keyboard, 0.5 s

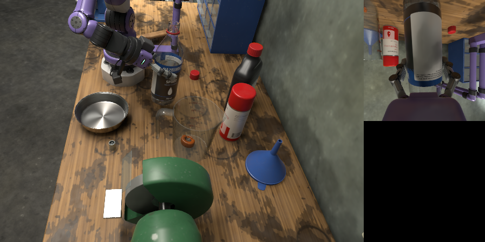R 8 472 636, 77 58 27, -36 5 93, 68. Camera 621, 7 73 68, 100 -10 0

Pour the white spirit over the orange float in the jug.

> a54 r24 s72 k12 e13 j10 x7
